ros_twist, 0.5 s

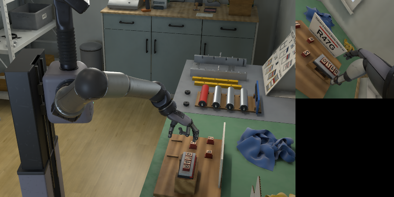R 464 -167 213, 1 1 -100, 98 -22 0, 75, tips 12 -5 105, 20 83 106, 5 83 105, -8 34 55. Base. Camera 329 -1302 951, 1 89 -46, 100 -1 0

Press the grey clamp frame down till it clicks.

twist: {linear: {x: -0.005, y: 0.003, z: 0.014}, angular: {x: 0.00, y: 0.00, z: 0.00}}
gripper: {position: 0.075}
thumb: {thumb_x: 0.000, thumb_y: 0.000, thumb_z: 0.000}
index: {index_x: 0.000, index_y: 0.000, index_z: 0.000}
middle: {middle_x: 0.000, middle_y: 0.000, middle_z: 0.000}
ring: {ring_x: 0.000, ring_y: 0.000, ring_z: 0.000}
cmd_vel: {linear: {x: 0.000, y: 0.000}, angular: {z: 0.000}}
